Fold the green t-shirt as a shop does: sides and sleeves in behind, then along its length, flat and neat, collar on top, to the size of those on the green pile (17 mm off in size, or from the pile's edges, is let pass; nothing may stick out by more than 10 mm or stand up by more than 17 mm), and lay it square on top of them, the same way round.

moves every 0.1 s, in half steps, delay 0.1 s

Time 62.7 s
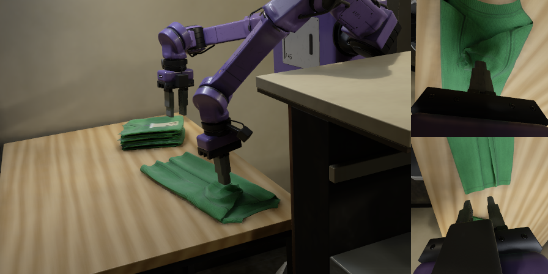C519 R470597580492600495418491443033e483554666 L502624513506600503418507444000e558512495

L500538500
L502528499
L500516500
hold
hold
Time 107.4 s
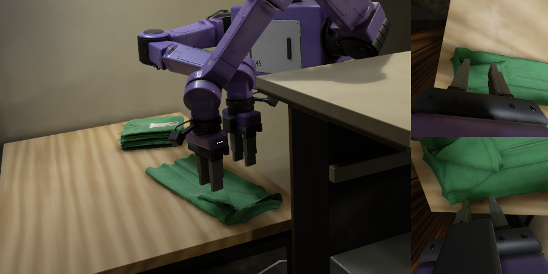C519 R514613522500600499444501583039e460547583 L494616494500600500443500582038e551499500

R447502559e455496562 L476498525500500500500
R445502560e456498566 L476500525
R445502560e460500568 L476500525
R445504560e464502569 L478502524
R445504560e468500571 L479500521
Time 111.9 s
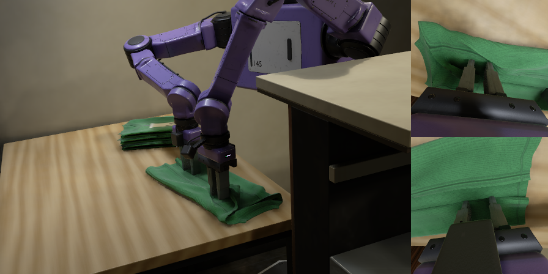C519 R479634560500600500444500583039e441556632 L500630511500600500443500582022e542503508

L540502514
L540502514
L540500514
L540500514
L538502515
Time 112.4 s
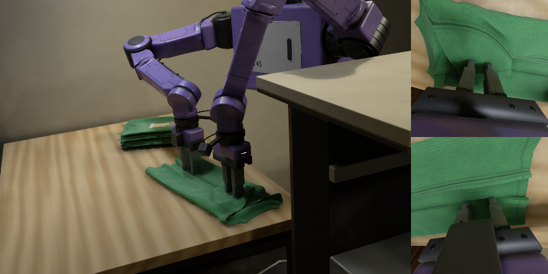C519 R479634560500600500444500583039e441556632 L509631514500600500443500583022e543500511

L535502512
L529502510
L523502506
L516502506
hold
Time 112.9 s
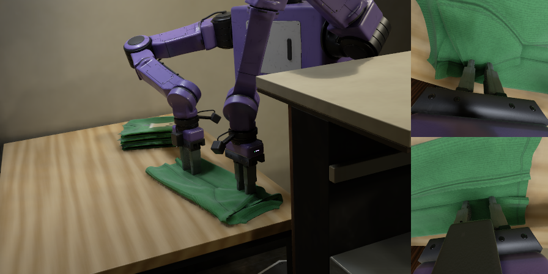C519 R479634560500600500444500583039e441556632 L516631516500600500443500582022e544497513

L504500503
hold
hold
hold
L503496496500500500490
L505492496500500500490
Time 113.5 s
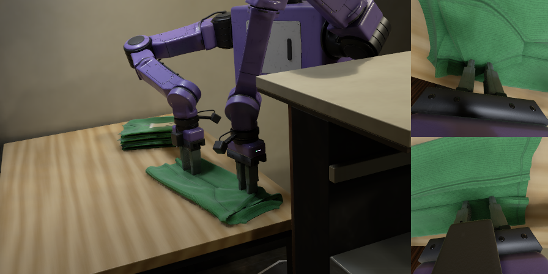C519 R479634560500600500444500583039e441556632 L516631517500600500443500582022e544497514

L510488493500500500496
L515486490500500500494
L522488485500500500495
L526492481
L531498476
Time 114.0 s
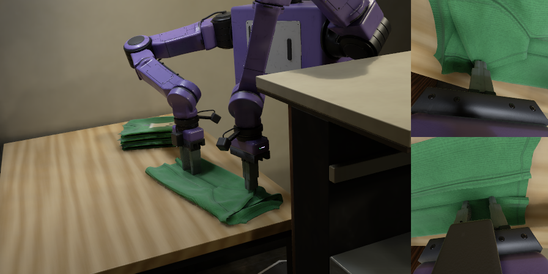C519 R479634560500600500444500583039e441556632 L519629515500600500443500583000e547495513

L532504475
L528508480
L520512486
L512518492
L505522496
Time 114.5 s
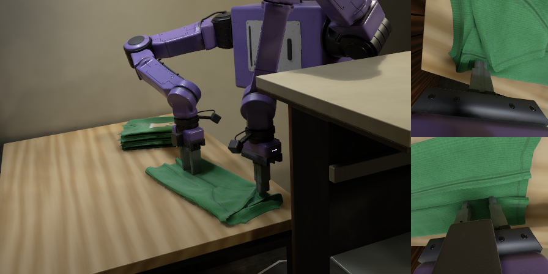C519 R479634560500600500444500583039e441556632 L525629510500600501444499583000e550494510

L501522497
L501518497500500500514
L502512495500500500508
L504506494500500500514
L505502493
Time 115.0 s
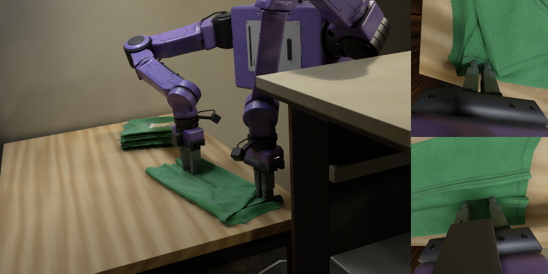C519 R479634560500600500444500583039e441556632 L526633509500600501444500583006e547497509

L505502491500500500515
L506502490
L505502491500500500522
L505502493
L505504491499500498507
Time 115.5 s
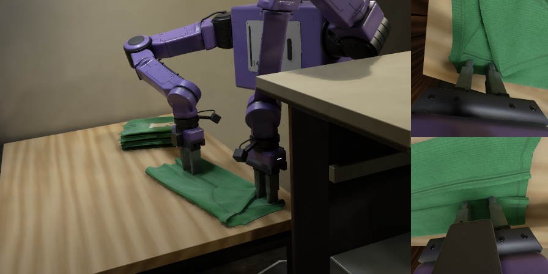C519 R479634560500600500444501583039e441556632 L527633508500600501444499583028e548497508

L506504490
L506502490500500500508
L506502490
L506502490500500500507
L506502490
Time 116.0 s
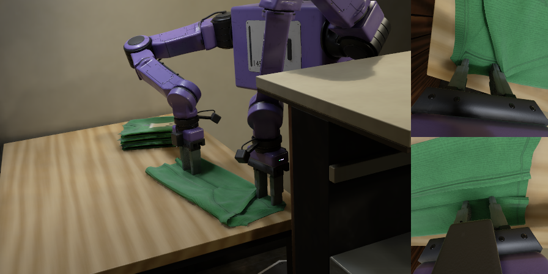C519 R479634560500600500444501583039e441556632 L528633506500600500444500583042e548497507

L507502492500500500507
L507502492
L507502492500500500507
L506502490
L505502491499500498507
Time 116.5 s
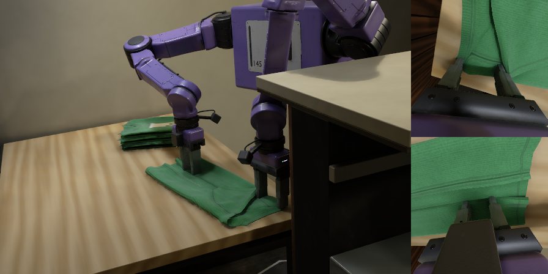C519 R479634560500600500444501583039e441556632 L530634504500600501444499583063e550497505

L505502491
L505502491
hold
hold
R500504500500500500497
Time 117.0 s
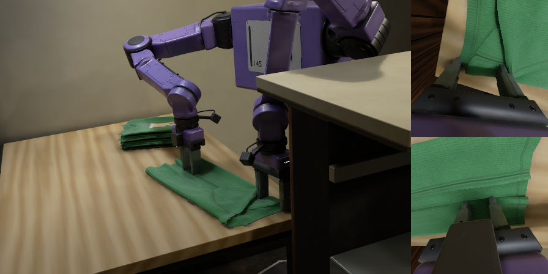C519 R479634560500600500444501583039e441556632 L531634503500600501444500583070e550497504

R500504500500500500509
hold
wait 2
L499492498
L499482498e509486509
L495470498
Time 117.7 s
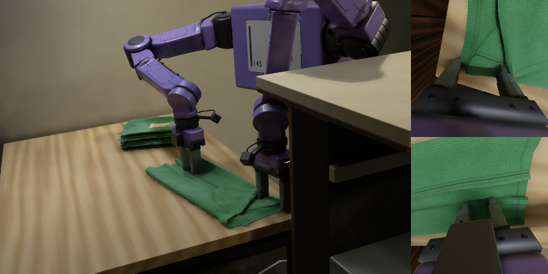C519 R479634560500600500444501583037e441556632 L531633502500600501444500583070e551497504

L490466498500500500483
L479470494
L471482492500500500477
L458492487
L446496484500500500482
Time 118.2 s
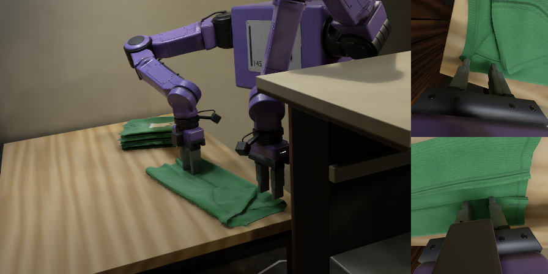C519 R479634560500600500444501583037e441556632 L528627501500600500443500583035e556493504

L433498481
L427498478500500500483
L422500478
L422498478
L429498481
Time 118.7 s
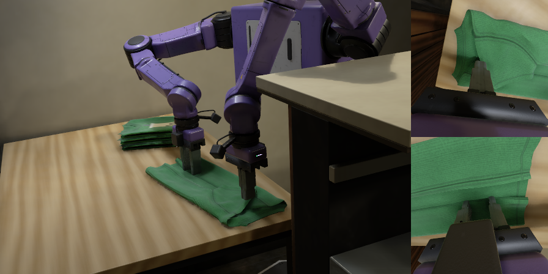C519 R479634560500600500444501583037e441556632 L514627497500600500444500583000e553498500

L434500483
L447504488
L460508491
L473520495
L483534497
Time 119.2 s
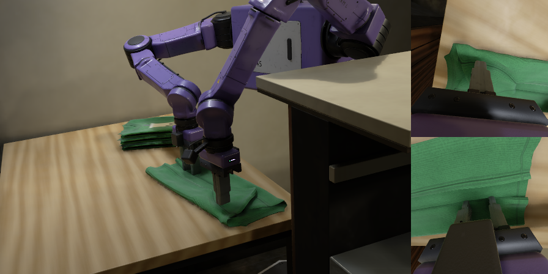C519 R479634560500600500444501583037e441556632 L500627494500600500444500583000e549504498

L488538499
L494532496500500500514
L498518496500500500508
L502508495498500501514
L504504494
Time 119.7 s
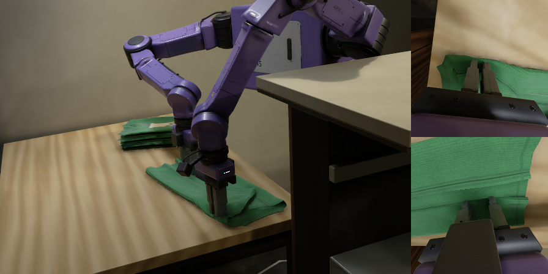C519 R479634560500600500444501583037e441556632 L497633493501600500444500583012e545510497

L506504490500500500508
L506504490
L506504490500500500508
L506504490
L505504493500498500507
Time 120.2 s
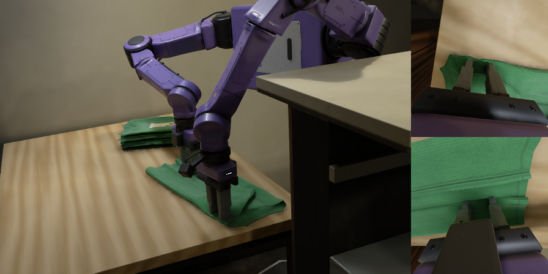C519 R479634560500600500444501583037e441556632 L498633491500600500444500583028e546510496

L507504492
L507504492500500500507
L506504490
L507504492499500498507
L506504490
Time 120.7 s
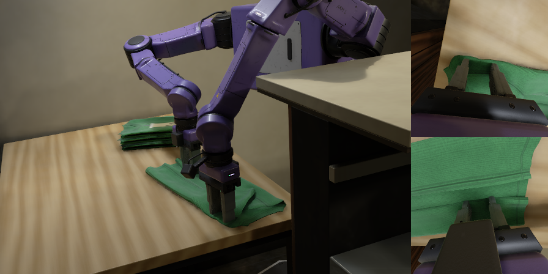C519 R479634560500600500444501583037e441556632 L499633490499600500444500583042e547509495

L507504492499500498507
L506504490500500500500
L507504492500500500507
L508504489
L507504492499500498507
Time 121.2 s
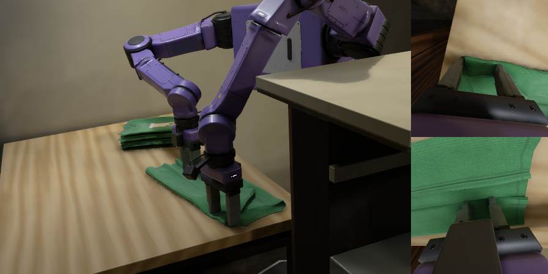C519 R479634560500600499444501583037e441556632 L501633488500600500443499582063e548509494

L508502489
L507504492499500498507e497498504
L508504489
L505504493
L505502493
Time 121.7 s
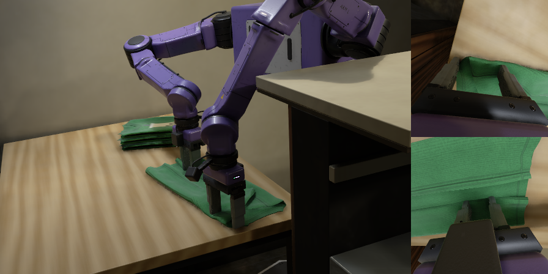C519 R479634560500600500444501583037e441556632 L502633486500600501443499582077e549509493

hold
hold
L502504499
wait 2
R499494503 L502492499
R499484503 L501478502
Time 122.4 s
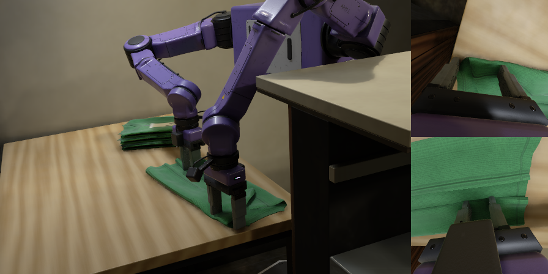C519 R479634560500600499444501583037e441556632 L502633485500600501443499582077e549509493

R500468504e498488510 L498462505
R503456505e498484510 L494450510
R504446509e497478512 L488440517
R507440510 L483436524
R510438511 L473436536
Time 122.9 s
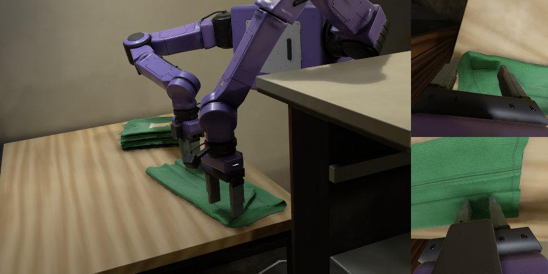C519 R479627561500600499444501583038e441553634 L502625487500600500443500582077e552504495

R513440514 L464440544
R516444514 L455444558
R519448515e499474507 L449450565
R519456515e500482504 L448462567
R518466514 L452472561
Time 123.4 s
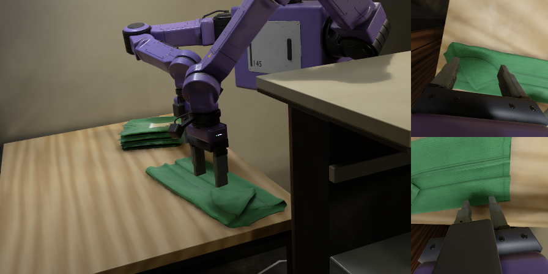C519 R482613564500600499444501583038e440545636 L493612497500600500443500582077e552497502

R514476511 L460482551
R512484507 L469490537
L482496522
hold
R503500501 L499500503
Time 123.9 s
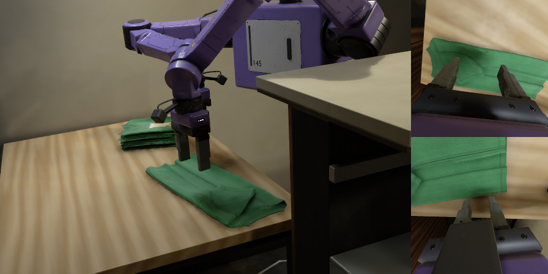C519 R485608567500600499444501583038e441543637 L485607508501600500443500582077e547497508

hold
hold
R500500500
R501500497 L501500497 B500500499
R501500497500498500500 L503500496 B500500497
R500500496 L505500496500498500500 B500500494
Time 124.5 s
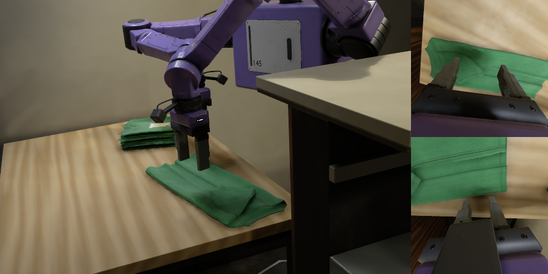C519 R486608567500600500444501583038e441543637 L485607508500600500443500582077e547497508

R500500496 L505500496 B500500491
R502500495500498500500 L506498495500498500500 B500500488
R504500494 L510500493500498500500 B500500486
R505500488500496500500 L514500489500496500500 B500500484
R506500484500494500500 L517500485500494500500 B500500482
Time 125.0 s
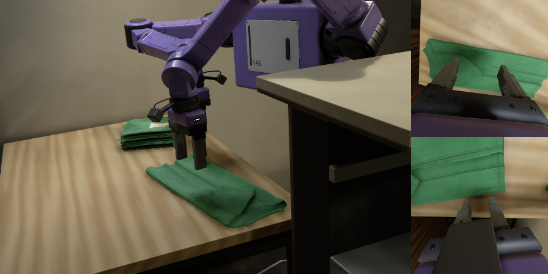C519 R485608568500600500445500583038e442543640 L483607510500600500445500584077e545496508

R506498481500494500500 L519500480500492500500 B500500480
R508498480500492500500 L523500478500492500500 B500500479
R509500478500492500500 L524500477500492500500 B500500478
R510500475500490500500 L528498475500492500500 B500500477
R509500473500490500500e499508467 L529500473500490500500 B500500476
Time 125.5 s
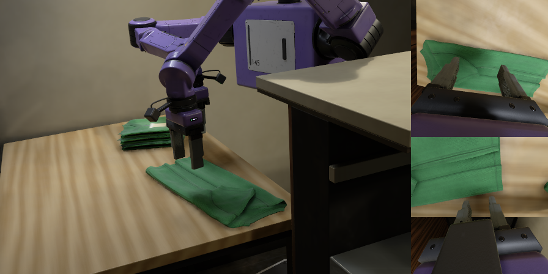C519 R484608570500600500447500585038e445542643 L481607512500600500446500584077e542495508

R510500471500490500500 L531500472500490500500e520488495 B500500475
R510500471500490500500 L530500470500490500500 B500500475
R510498471498490501500 L530498470500490500500 B500500475
R510500471498490501500 L533502468500490500500 B500500475
R512500470500490500500 L533500468500490500500 B500500476
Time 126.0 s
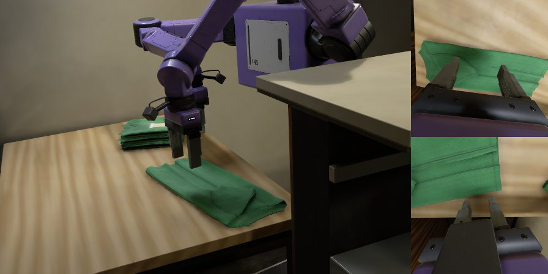C519 R484608571500600500447500585038e448543646 L480607512500600500447500585077e539492508

R512500470500490500500e499510465 L533500468500490500500 B500500477
R512500470500490500500e499508467 L532500471499490498500 B500500478
R510500471500490500500 L532500469499490498500 B500500479
R509500473500490500500 L529500473500490500500 B500500481
R509500473500490500500 L529500473500490500500 B500500483
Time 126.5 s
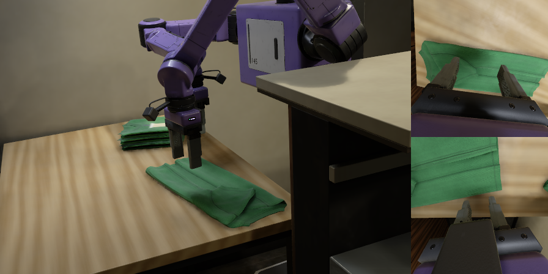C519 R484608570500600500448500585038e452543647 L481607512500600500448500585077e536490507

R510500475498490501500 L528500475500490500500 B500500485
R509500478497492499500 L524500477500492500500 B500500487
R508500480499494498500 L522500481500494500500 B500500489
R506500484500494500500 L518498482500494500500 B500500492
R504500485e500506482 L514500484499494498500 B500500495
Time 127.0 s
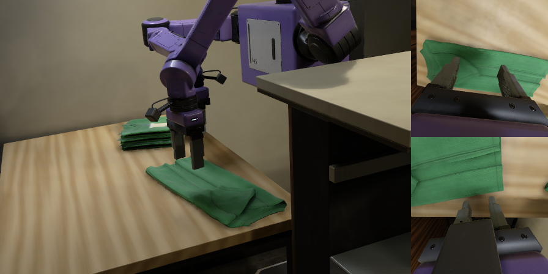C519 R485608569501600500446501584038e455543647 L482607511500600500446499584077e536488506

R505500487500496500500 L514500487
R504500489500496500500 L511500490500496500500
L508500494
R503498496 L505500496
R501500497 L503500496
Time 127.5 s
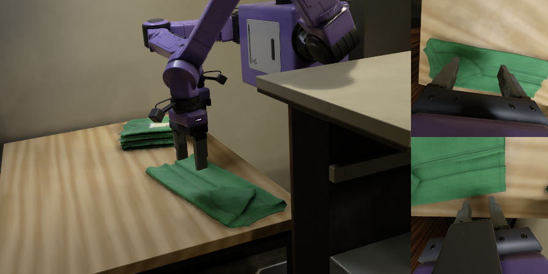C519 R485608567500600500444500583038e455544645 L484607509500600500444500583077e537488506

hold
L502500499
hold
hold
hold
R493502499500500500497 L511502499500500500489
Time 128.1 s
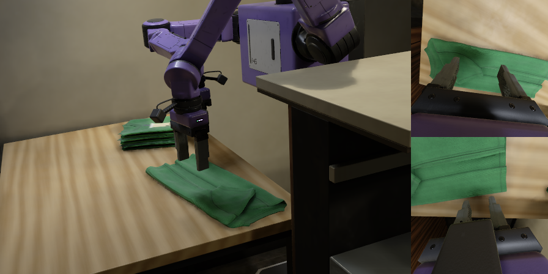C519 R485608567500600500444500583038e455544645 L484607509500600500444500583077e538487505

R486504498 L522506500500500500479
R477508494 L536510500
R471512492 L547514500500500500489
R463520492 L557522499
R458526492e501524502 L564528500500500500489
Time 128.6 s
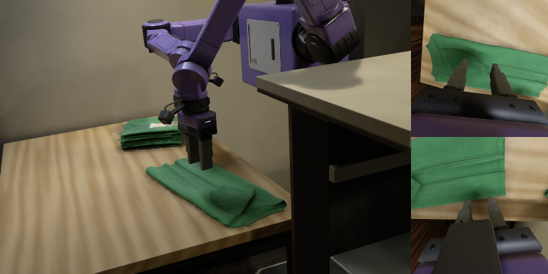C519 R482609566500600500444500583035e455545645 L490609509500600500444500583045e540486505

R458532492e501526502 L564532500
R463534492e502530499 L558534501
R470536493 L549536500
R475540494 L540540500
R480542496500498500500 L530542501
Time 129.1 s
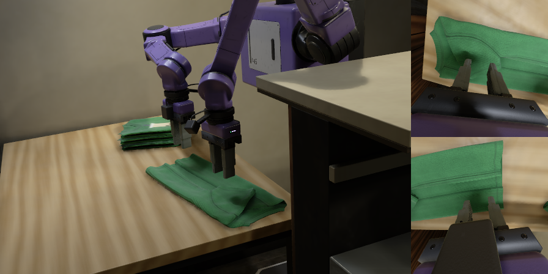C519 R473616564500600500444500583035e455550645 L503616508500600500444499583034e540486506

R486544498 L520542499
R493548499e504534500 L511544499
R497550499 L504546500
R500550500 L500546500
R500546500499500503500 L498542501498498501500
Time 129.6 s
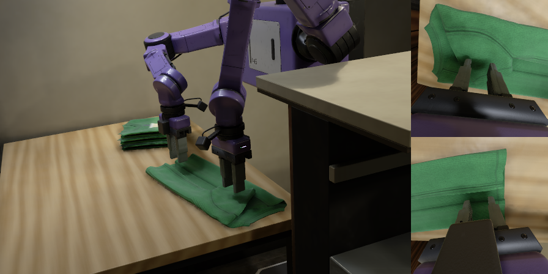C519 R470626563501600500443500582035e456557645 L508626508500600501444500583034e531491507

R500538500 L500532500
R503528501 L500524500
R501514502 L500512500500500500500
R500506500
hold
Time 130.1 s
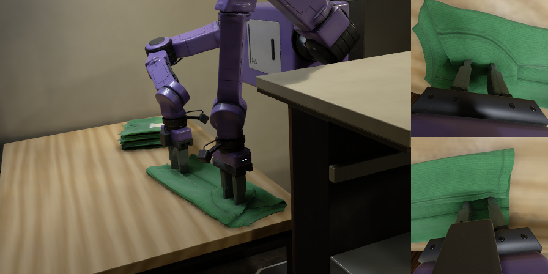C519 R470634563500600500443500582035e457560644 L507633508500600500443500582034e524496509

hold
hold
hold
Le505502487
Le510504475
Le513506467
